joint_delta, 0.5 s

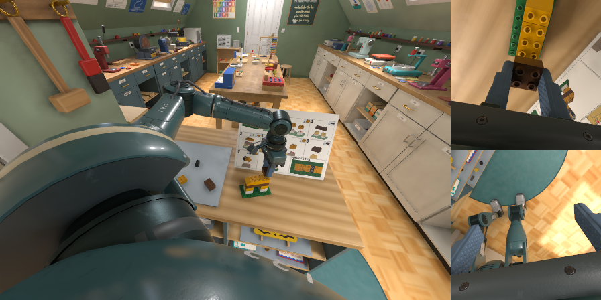R joints -24 133 30 118 -55 72 -137, 379 -263 316, 0 0 -100, 0 -100 0, 110. L joints 87 54 -99 103 86 -78 18, 455 260 130, 0 -1 -100, 52 86 -1, 30. Torso joints 457. Base. Head 50 41. Camera 83 65 573, 48 58 -66, 77 -64 0

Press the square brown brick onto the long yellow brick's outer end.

L484492494490483514507470 B500500500 E499500
